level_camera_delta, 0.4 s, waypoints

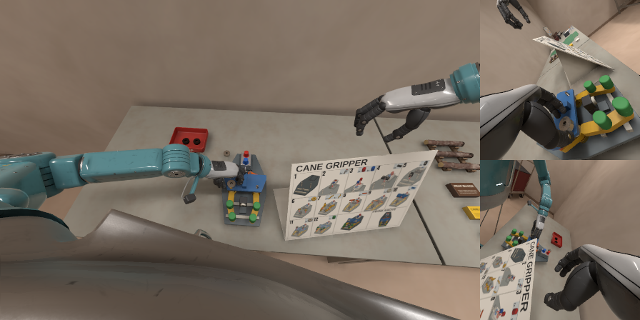R 317 313 276, 0 100 1, -89 0 45, 44, tips 15 17 124, 24 76 125, 7 76 125. L -31 546 257, 12 99 4, -94 12 -32, 35, tips 15 -22 124, 24 -72 125, 6 -72 125. Base. Head 16 57. Camera 1425, 0 84 54, 100 0 0

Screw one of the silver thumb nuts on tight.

R500500500500500500499t500500500i500500500m500501500 L501500503501405500500t500500500i500500500m500499500 B500500500
